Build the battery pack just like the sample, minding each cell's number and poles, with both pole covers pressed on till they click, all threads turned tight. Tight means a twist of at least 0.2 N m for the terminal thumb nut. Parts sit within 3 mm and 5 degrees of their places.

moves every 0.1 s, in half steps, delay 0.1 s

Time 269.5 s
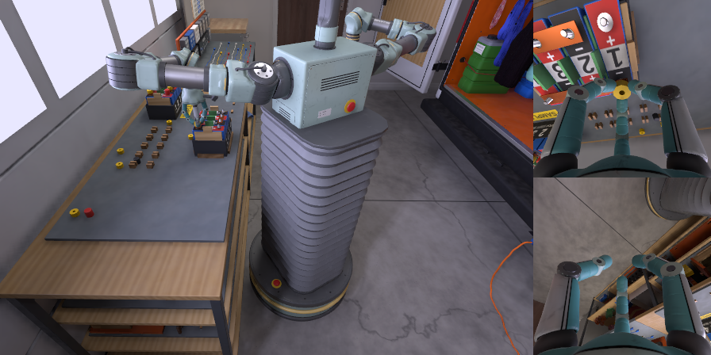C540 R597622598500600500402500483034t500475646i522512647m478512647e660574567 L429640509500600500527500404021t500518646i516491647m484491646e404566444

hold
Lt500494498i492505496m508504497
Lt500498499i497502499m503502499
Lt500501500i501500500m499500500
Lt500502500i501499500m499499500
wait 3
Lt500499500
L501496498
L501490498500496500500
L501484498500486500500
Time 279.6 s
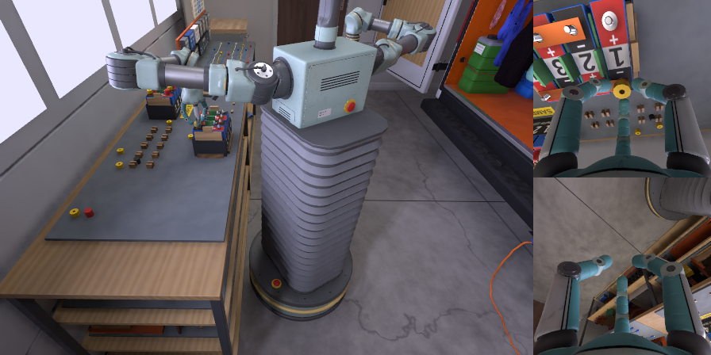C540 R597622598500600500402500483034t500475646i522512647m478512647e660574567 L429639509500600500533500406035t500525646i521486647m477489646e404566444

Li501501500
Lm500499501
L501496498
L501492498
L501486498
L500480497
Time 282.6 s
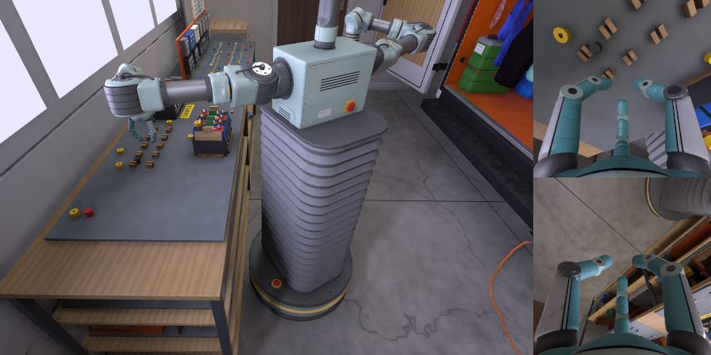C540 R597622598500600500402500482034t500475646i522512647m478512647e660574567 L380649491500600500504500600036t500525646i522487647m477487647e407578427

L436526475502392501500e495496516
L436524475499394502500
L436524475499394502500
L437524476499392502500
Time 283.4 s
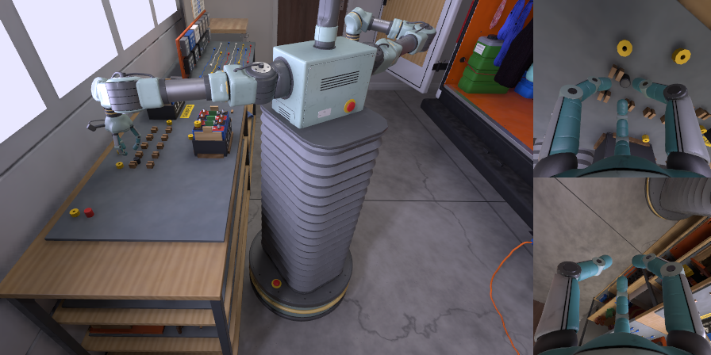C540 R597622598500600500402500482034t500475646i522512647m478512647e660573567 L359658484500600500409500542036t500525646i522487647m477487647e405579434

L446522478500406500500
L457518484499428502500
L475514490499456502500
L489510494
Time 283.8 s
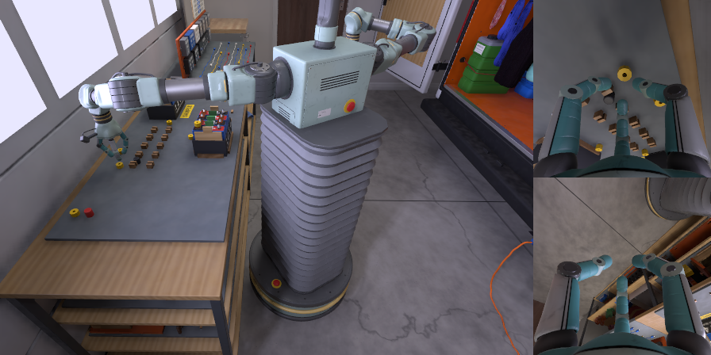C540 R597622598500600500402500482034t500475646i522512647m478512647e660573567 L351661481501600500400501494036t500525646i522487647m477487647e404580440

L498506496
L501502498502498501500
hold
L503498500
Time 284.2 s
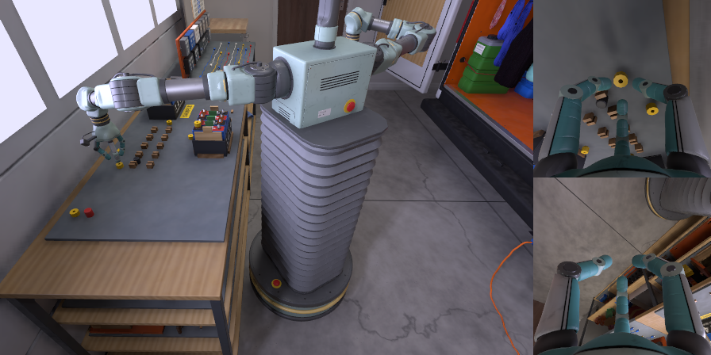C540 R597622598500600500402500482034t500475646i522512647m478512647e660574567 L350663480500600500401500489036t500525646i522487647m477487647e403581440

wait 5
L503498500
hold
hold
L504508498
L507520498
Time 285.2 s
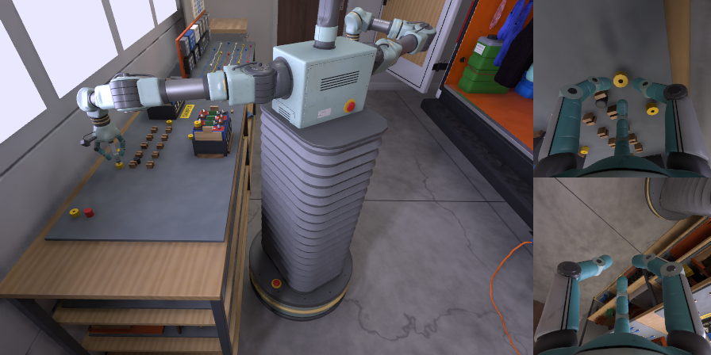C540 R597622598500600500402500483034t500475646i522512647m478512647e660573567 L350663480500600500401500489036t500525646i522487647m477487647e403581440

L507530498
L507536498
L504536498
L504532498
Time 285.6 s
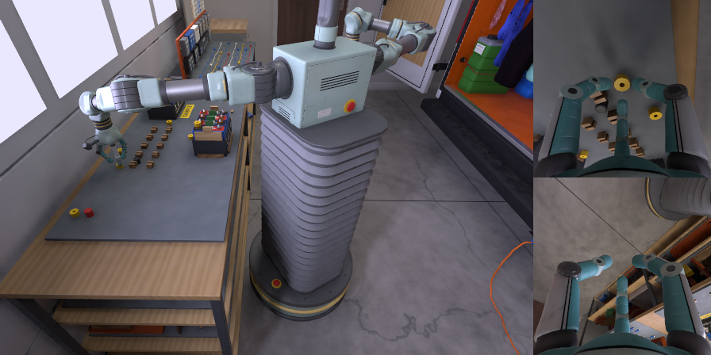C540 R597622598500600500402500482034t500475646i522512647m478512647e660573567 L351668480500600500401500489036t500525646i522487647m477487647e403583441

L501522498
hold
hold
hold
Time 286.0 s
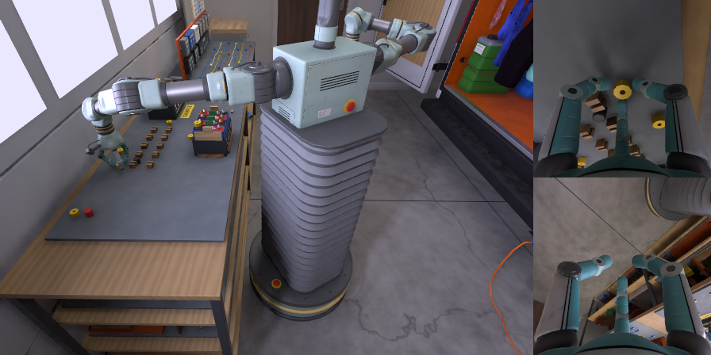C540 R597622598500600500402500482034t500475646i522512647m478512647e660573567 L351672480500600500401500489036t500525646i522487647m477487647e403585442

hold
Lt500496501i496503500m505503500
hold
Lt500496501i496503500m505503500
Lt500494500i495503500m506503500
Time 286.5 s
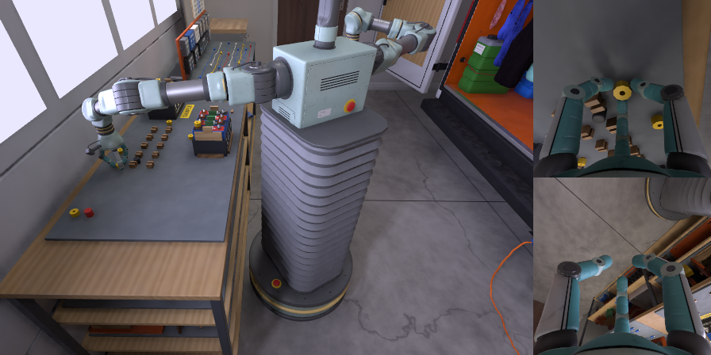C540 R597622598500600500402500483034t500475646i522512647m478512647e660573567 L351672480500600500401500489027t500522647i519489647m481490647e403585442

Lt500494500i495503500m506503500
Lt500496500i495503500
Lt500497498i496502498m505503497
Lt500493496i492505495m509505495
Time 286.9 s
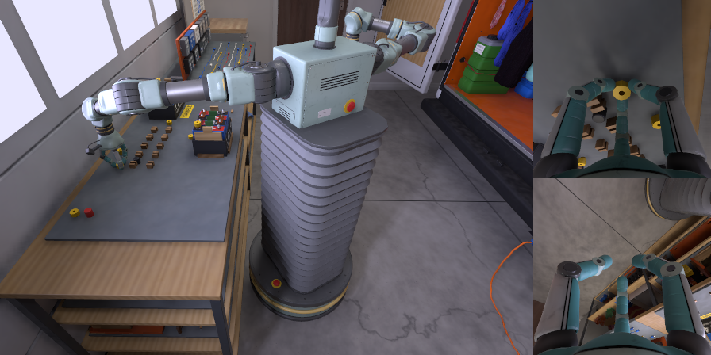C540 R597622598500600500402500483034t500475646i522512647m478512647e660573567 L351672480500600500401500489023t500519648i517490648m484491648e403585442

Lt500490495i488507493m513507493
Lm512507493
L503494500
L503492500
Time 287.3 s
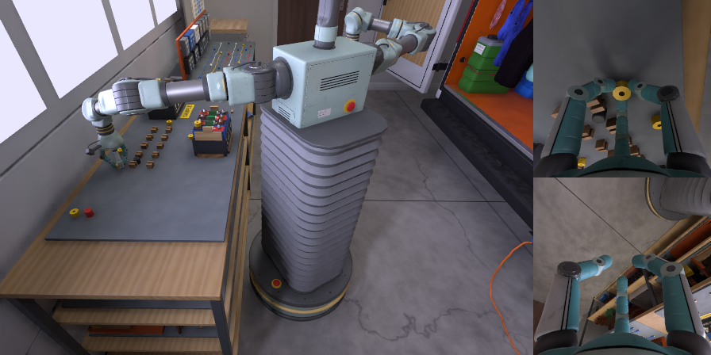C540 R597622598500600500402500483034t500475646i522512647m478512647e660573567 L351672480500600500401500489021t500518647i516491647m484491647e403585442

L503486500i489505494
L501480498e498488503
L506466499
L509448502500498500500
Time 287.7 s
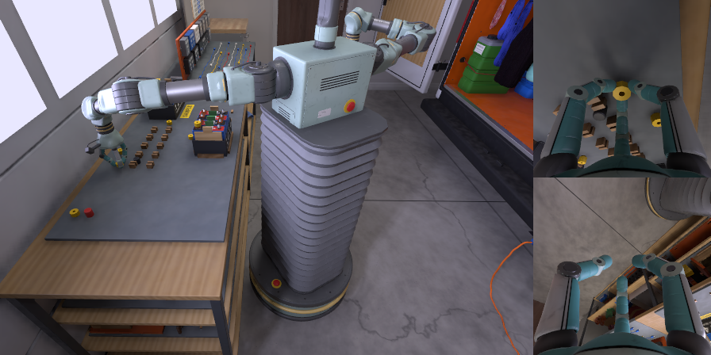C540 R597622598500600500402500483034t500475646i522512647m478512647e660574567 L351670480500600500401500489021t500518647i516491646m484491647e403583442

L527428511500492500500
L554410525498484499500
L585406541498476499500
L610410554500470500500
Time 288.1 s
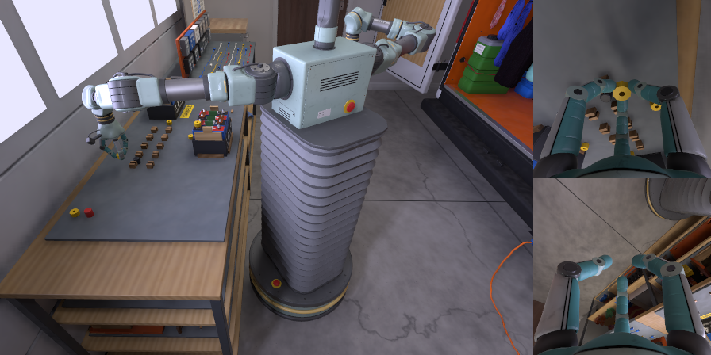C540 R597622598500600500402500482034t500475646i522512647m478512647e660574567 L357658484500600500402500482021t500518647i516491646m484491647e405578435

L627422562500464500500
L637432568500462500500
L642440569500460500500
L643444570500460500500
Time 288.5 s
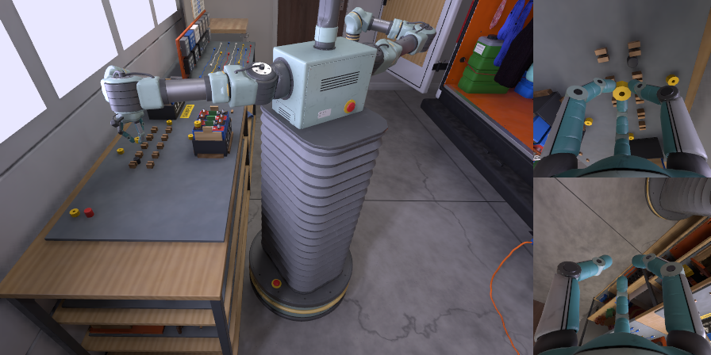C540 R597622598500600500402500483034t500475646i522512647m478512647e660574567 L378647494500600500407500463021t500518647i516491646m484491647e406577430

L643446570500458500500e493478528
L645446571501458498500e490472545
L645446571501458498500e488466557
L645448569501458498500
